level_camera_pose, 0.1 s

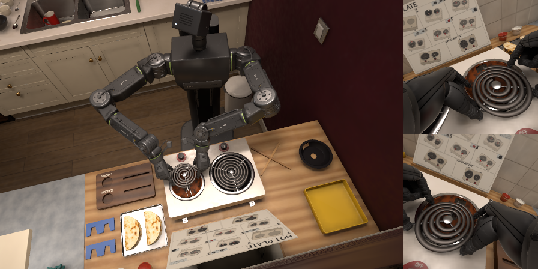R -194 1078 405, 36 93 6, 12 2 -99, 43, tips 4 4 105, 9 81 106, 5 38 53, -8 35 47, -18 35 43. L -89 1077 427, -35 93 -11, -32 -1 95, 39, tips 7 -4 106, 10 -73 107, 6 -37 53, -8 -34 48, -18 -34 43. Base. Camera 2030, -5 87 50, 100 6 0
R452770351536593506512502401043t500500500i500500500m500500500r500500500l500500500 L478769357465593489468499595039t500500500i500500500m500500500r500500500l500500500 B500500500

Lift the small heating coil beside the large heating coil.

R453765354536593507514502401028t508516501i504477502r500499500 L476765359464593490469498595024t505485501i503514500m500499499r500499499l500499499
